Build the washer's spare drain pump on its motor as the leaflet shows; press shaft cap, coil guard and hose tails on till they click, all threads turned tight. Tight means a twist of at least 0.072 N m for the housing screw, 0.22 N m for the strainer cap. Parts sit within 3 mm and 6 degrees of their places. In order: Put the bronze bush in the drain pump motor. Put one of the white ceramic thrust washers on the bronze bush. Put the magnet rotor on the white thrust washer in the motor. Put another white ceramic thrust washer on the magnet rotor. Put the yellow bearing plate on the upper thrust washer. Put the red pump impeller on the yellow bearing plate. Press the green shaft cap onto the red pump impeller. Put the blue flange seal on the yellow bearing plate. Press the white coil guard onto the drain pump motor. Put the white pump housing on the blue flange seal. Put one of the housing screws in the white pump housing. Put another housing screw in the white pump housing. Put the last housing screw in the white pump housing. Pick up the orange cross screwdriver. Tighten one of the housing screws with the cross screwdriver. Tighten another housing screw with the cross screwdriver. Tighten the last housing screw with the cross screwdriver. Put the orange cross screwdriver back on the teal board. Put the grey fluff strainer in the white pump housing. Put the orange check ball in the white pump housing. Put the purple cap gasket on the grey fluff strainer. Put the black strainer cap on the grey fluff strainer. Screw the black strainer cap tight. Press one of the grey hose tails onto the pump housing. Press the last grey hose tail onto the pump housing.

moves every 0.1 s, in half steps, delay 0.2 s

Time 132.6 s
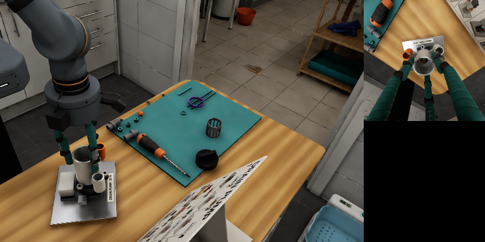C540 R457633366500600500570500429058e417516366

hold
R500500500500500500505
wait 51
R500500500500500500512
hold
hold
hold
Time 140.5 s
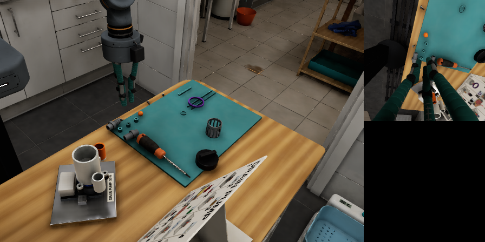C540 R473638431506599489592499539017e433525407

R531546604460444492500
R531548596462448494500
R530548576468456498500
R526546552474466500500
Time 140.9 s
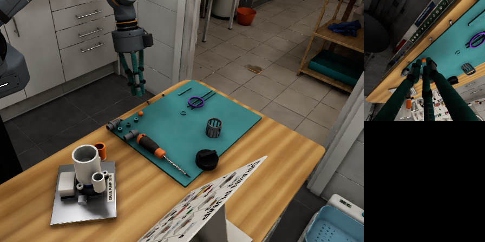C540 R479648455520592467567512574017e438540439

R520538522484478500500
R514528500494488498500
R510514492498494498500
hold
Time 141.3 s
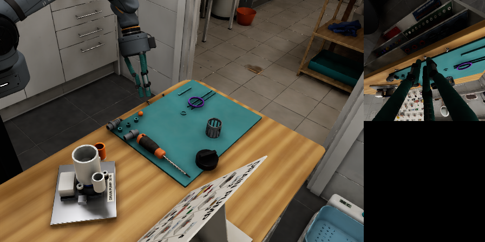C540 R484657465528586457549526583017e439555459

R502502500
hold
R500500498
hold
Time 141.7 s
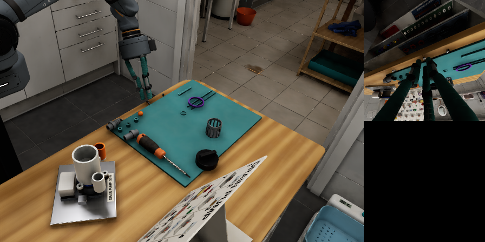C540 R485659464529585457548526584017e439557459

hold
hold
R502502500
R502506500
R504508498
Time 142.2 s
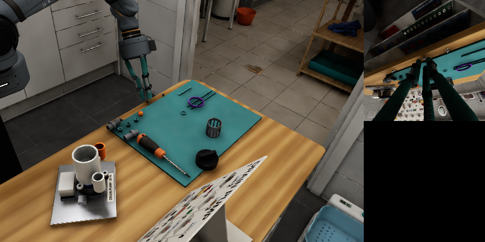C540 R485659464529585457548526584017e439557459

R504508496
R504508494
R504508496
R502506498
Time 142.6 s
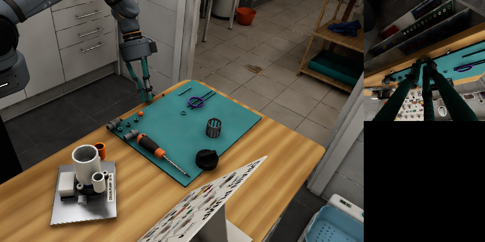C540 R486660463529585457548526584017e440558459

R502506498500498500500
hold
R500504500
R500506500
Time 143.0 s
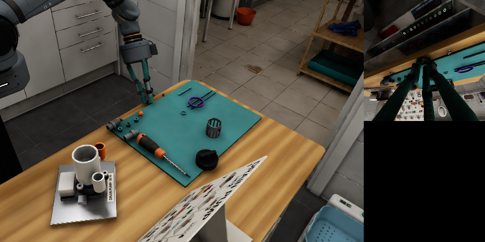C540 R486662463530585457547526584017e440559459

R500500500
hold
hold
hold
hold
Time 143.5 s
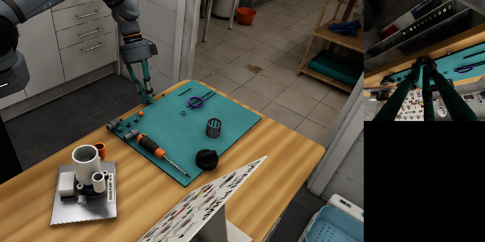C540 R486662463530585457547526584017e440559459

hold
R500502502500500502500
R500502502500498502490
R500502502500500500500
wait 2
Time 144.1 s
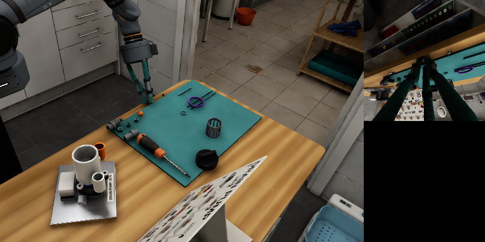C540 R486662463529586457546526585017e440559459

hold
hold
hold
hold
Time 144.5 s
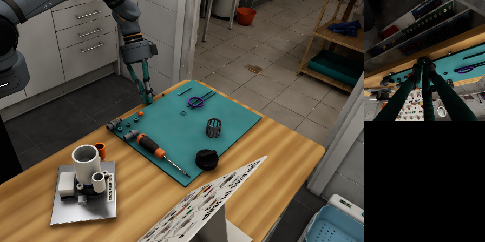C540 R486662463529586457547526584011e440559459

R500482500
R500462498
R498452490502494504500
R496452476504488510500
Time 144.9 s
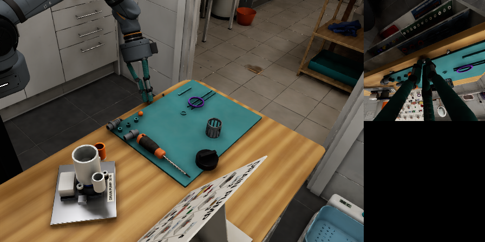C540 R486659463529586458547526585011e440558459

R496456444506482518500
R496462416510474526500
R495468394514468530500
R493472384518464532500
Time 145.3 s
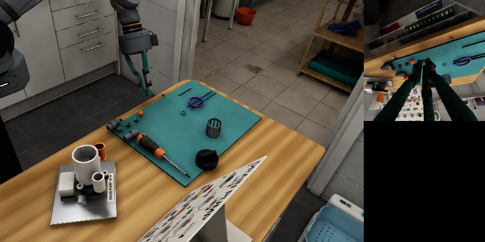C540 R486649455526590464534526590011e440546449

R491476382520464538500
R491480382518466544500
R493484388518468550500
R491486396518470554500
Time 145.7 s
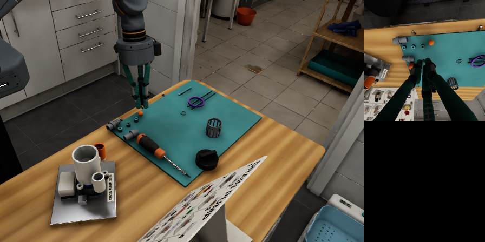C540 R483643430509598482502518598011e442531421

R489486394516468556500
R487486386514466558500
R485488380514466556500
R485490376512464554500
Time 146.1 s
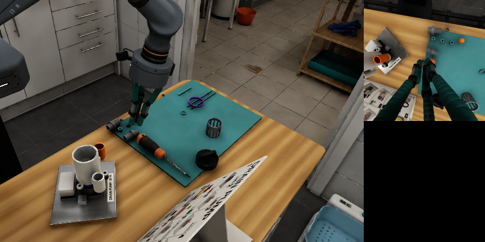C540 R481639406472596492474500597011e453533402

R481494382510466548500
R479500394508470542500
R476510416508476534500
R474522444508482526500
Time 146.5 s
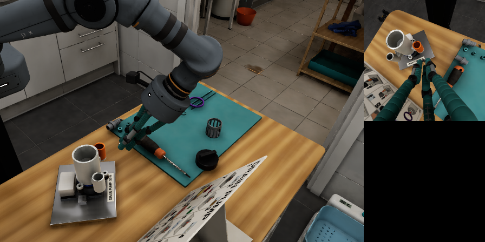C540 R477637380441580491455477586011e467550389

R476528468504488516500
R480526486
R486518496500498502500
R494508498
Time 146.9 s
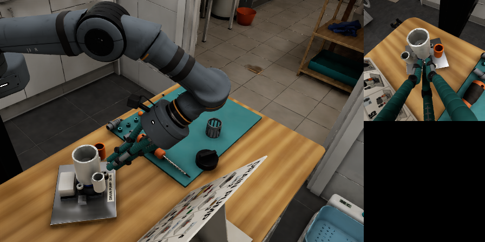C540 R472642369430570488451464579011e472563384

hold
hold
hold
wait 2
R500502500
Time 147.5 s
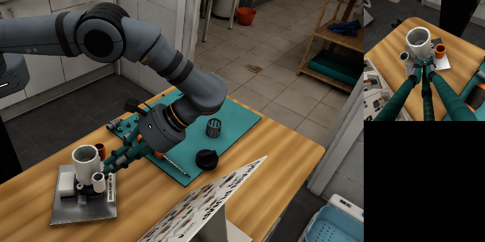C540 R471643369429570487450464579011e472564383

R498506500
R496508500
R496510500
R498510500
R498510502
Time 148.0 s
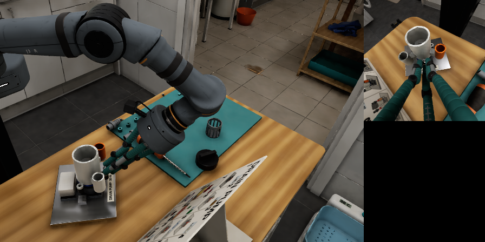C540 R470645369429570487450464579011e472564383

R500510500
R500508500
R500506500
R500500500500500500500
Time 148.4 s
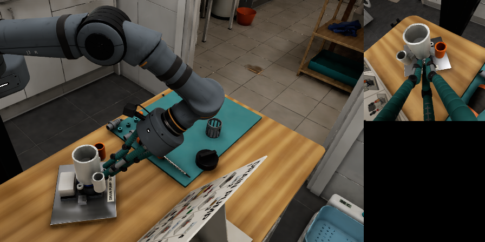C540 R470647369429570487451464579011e472565383

R500498500
hold
R500500500
hold
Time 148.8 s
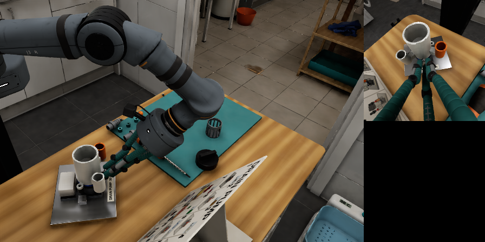C540 R470647369430570487450465579011e472565383

hold
R500500500502500500510
R500500502502502500506
hold
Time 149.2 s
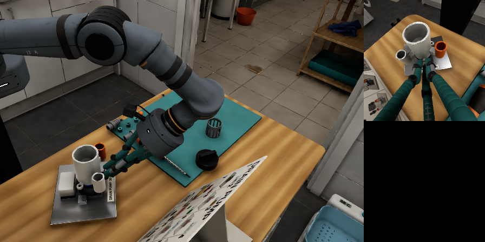C540 R470647369430570487450465579011e472565384

hold
hold
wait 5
R512486502
R526474506
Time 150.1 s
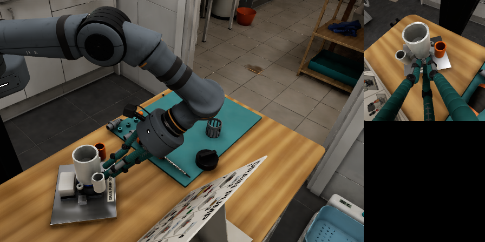C540 R470647369430570488451464579017e472565383

R534470516496502494500
R534474528494508488500
R532482558492514476500
R529492586490520466500
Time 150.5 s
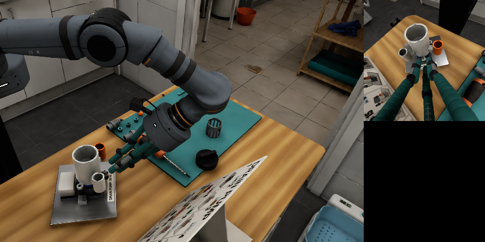C540 R475643371431571488451466580017e472566385

R527500608490526456500
R525506618492530450500
R523508622496532448500
R521508622500534448500
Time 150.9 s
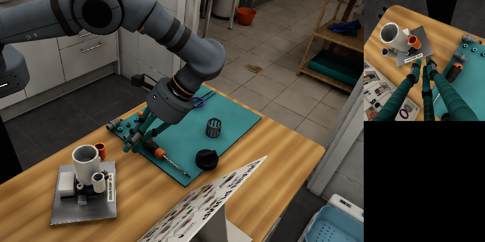C540 R482641388448585490456484589017e468551393

R521510622502534448500
R521510620502534452500
R519510620496534460500
R517512620488534466500
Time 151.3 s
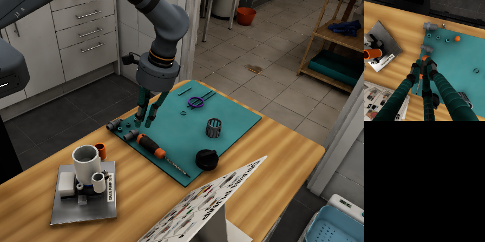C540 R487643415483598496476500597017e454535404

R515516620482532472500e481526610
R515516618480532476500
R515518616480532476500
R517518616480532474500
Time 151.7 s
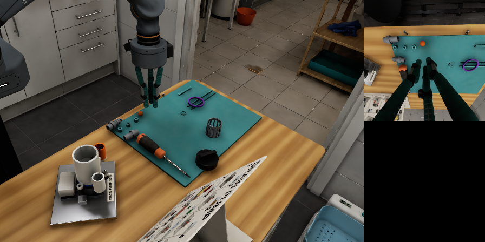C540 R490646441507599488503512599017e448535424

R517522610480530472500
R517524600484528474500
R516528574490522478500
R516532548494516484500
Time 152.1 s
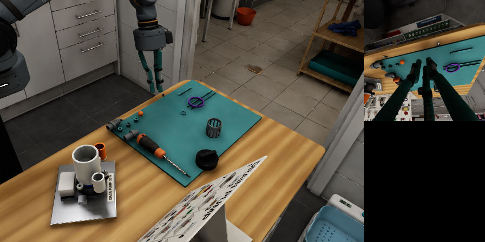C540 R494650466520594470530523593017e446549451

R514528520496510488500
R510524502
R508514496500500496500
R504506496500500498500
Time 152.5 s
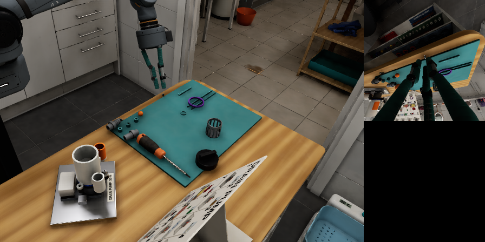C540 R497656478526589462545524586017e445562466

hold
hold
hold
hold
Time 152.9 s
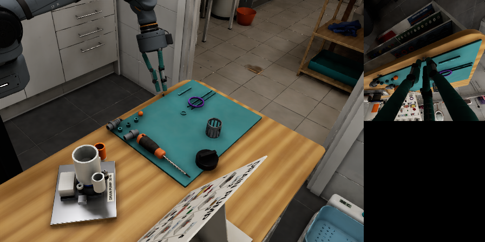C540 R498658477527588461546524586017e445564466

hold
hold
R502502500498504500500
R502506498496510498500
R502508500494512496500
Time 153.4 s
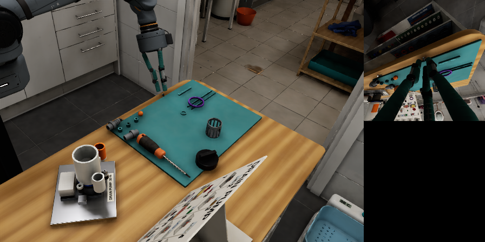C540 R498658477527588461546524586017e445564466

R502508498494514496500
R502508496496510498500
R504508496498504498500
R504508494
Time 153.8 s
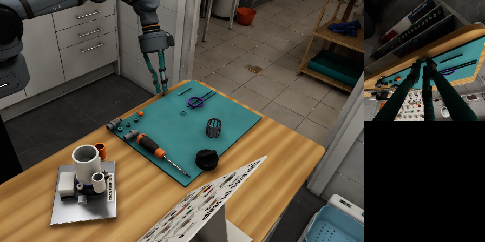C540 R498659477525586455554526580017e446569470

R502508496
R502506496500500500500
R500506498
hold
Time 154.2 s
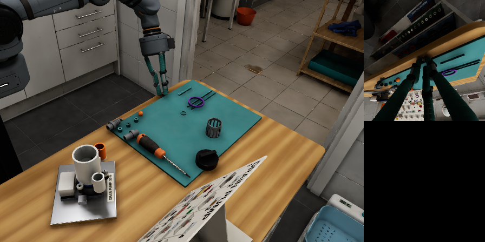C540 R499661476525586455555526579017e446571470

R500500500
hold
hold
hold
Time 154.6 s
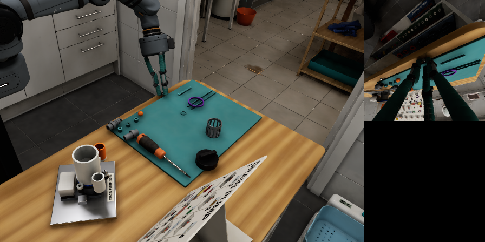C540 R499661476525586455555526579017e446571470

hold
hold
hold
hold
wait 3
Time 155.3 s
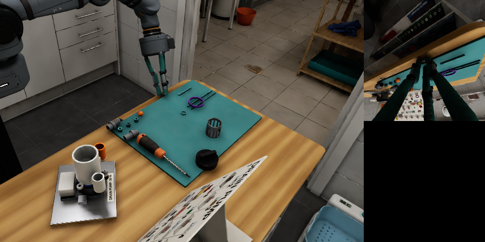C540 R499661476525586455555526579017e446571470

hold
hold
hold
hold
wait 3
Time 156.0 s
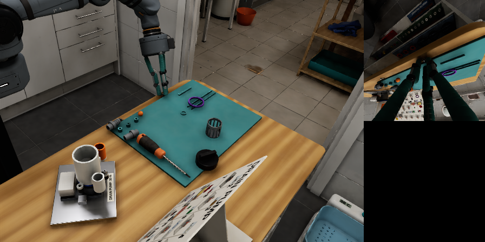C540 R499661476525586455555526579017e446571470

hold
hold
hold
hold
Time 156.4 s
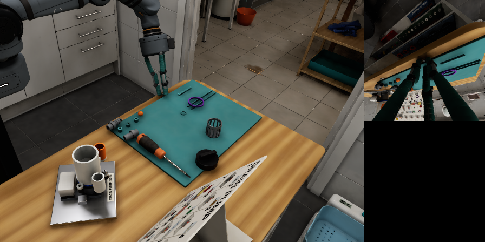C540 R499661476525586455555526579017e446571470

hold
hold
hold
hold
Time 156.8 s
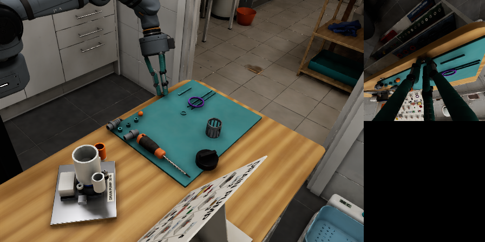C540 R499661476525586455555526579017e446571470

hold
hold
hold
hold
hold
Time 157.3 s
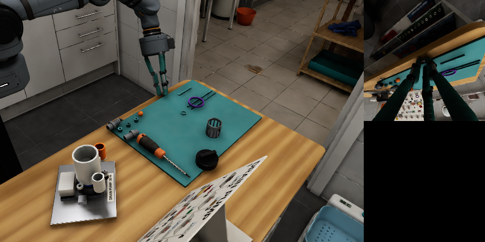C540 R499661476525586455555526579017e446571470

hold
hold
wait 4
R500500498500494500500
R500500500500486500500
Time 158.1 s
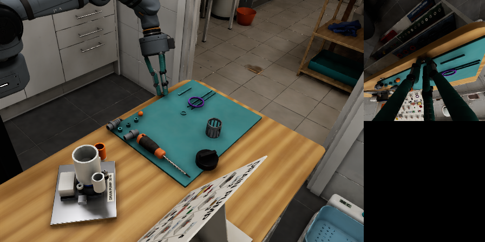C540 R499661476525586455555526579017e446571470

R500500500500482500500
R500500500500484500500
R500502500500490500500
R502504500
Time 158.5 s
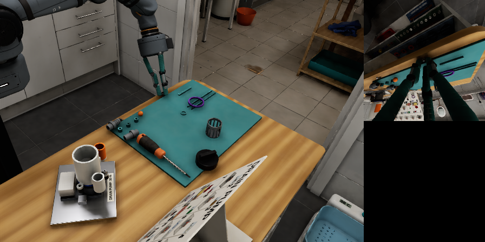C540 R499661476529586457548526584017e445569468

hold
R500500500
hold
hold
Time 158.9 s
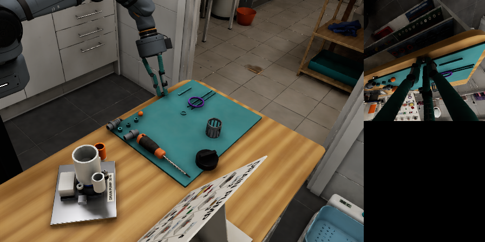C540 R499662476531585458544526586017e445568468

hold
hold
hold
hold
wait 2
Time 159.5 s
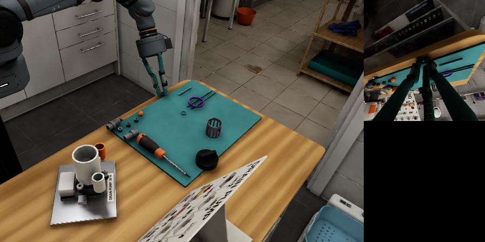C540 R499662476531586458544526586017e445568468

hold
R502502500500498500500
R502502500500498502491
hold
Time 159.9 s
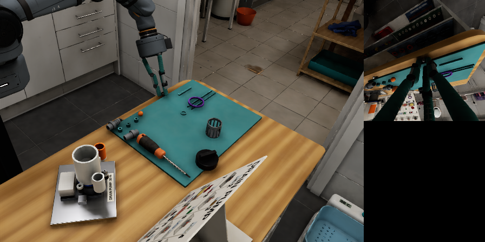C540 R499662476531586458544526586017e445568468

R500502500500502500491
hold
hold
hold
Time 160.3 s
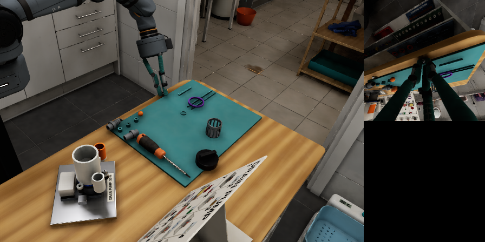C540 R499662476530586458544526586011e445568468

hold
hold
hold
hold
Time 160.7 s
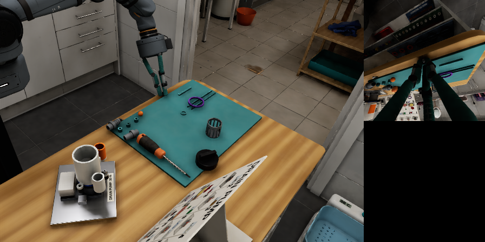C540 R499662476530586458544526586011e445568468

hold
hold
hold
hold
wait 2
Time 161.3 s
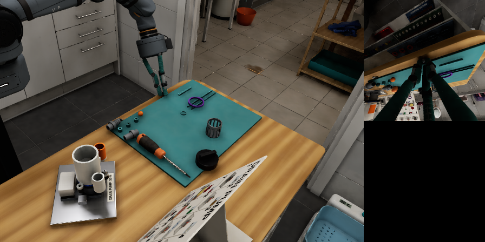C540 R499662476530586458544526586011e445568468

hold
R500482500
R500462498
R496452488504502500500
